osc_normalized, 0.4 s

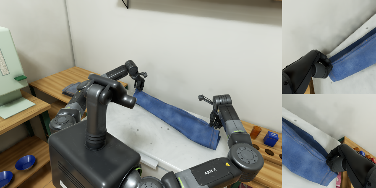R 655 -257 962, -15 1 -99, 99 -4 -15, 0, tips 17 50 120, 22 58 127, 4 53 125, -12 49 122, -27 50 110. L 663 278 977, -9 0 -100, -100 -3 9, 0, tips 21 -51 119, 21 -62 127, 5 -48 122, -12 -49 122, -28 -52 110. Base. Camera -181 -325 1577, 70 49 -52, 60 -80 7

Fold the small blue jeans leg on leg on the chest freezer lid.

[0.142, 0.002, -0.067, -0.006, 0.045, -0.055, 1.00, 0.000, 0.000, 0.000, 0.000, 0.000, 0.000, 0.000, 0.000, 0.000, 0.000, 0.000, 0.000, 0.000, 0.000, 0.000, 0.159, 0.005, -0.059, 0.000, 0.000, 0.000, 1.00, 0.000, 0.000, 0.000, 0.000, 0.000, 0.000, 0.000, 0.000, 0.000, 0.000, 0.000, 0.000, 0.000, 0.000, 0.000, 0.000, 0.000, 0.000]
